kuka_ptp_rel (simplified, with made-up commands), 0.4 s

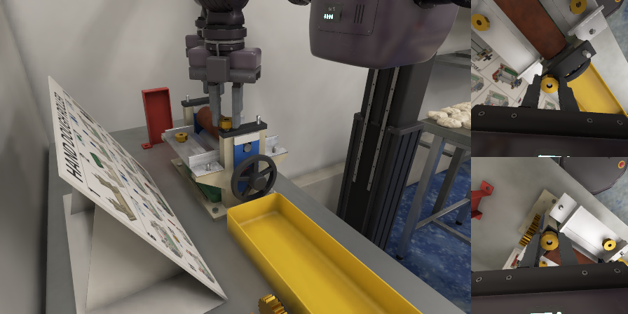R joints 132 30 -128 122 -60 23 -45, 404 -124 200, 0 0 -100, -65 76 0, 26. L joints 117 22 -114 101 -72 21 32, 471 76 200, 0 0 -100, -71 71 0, 26. Torso joints 784. Base. Camera 696 526 391, -42 -78 -47, -88 48 -1

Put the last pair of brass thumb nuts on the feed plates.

R: PTP_REL {A1 0.67, A2 -0.62, A3 -0.73, A4 0.12, A5 0.78, A6 0.18, A7 -50.52}
R: GRIP(17.9)
L: PTP_REL {A1 0.35, A2 0.02, A3 -0.52, A4 0.31, A5 0.55, A6 0.09, A7 49.55}
L: GRIP(17.9)
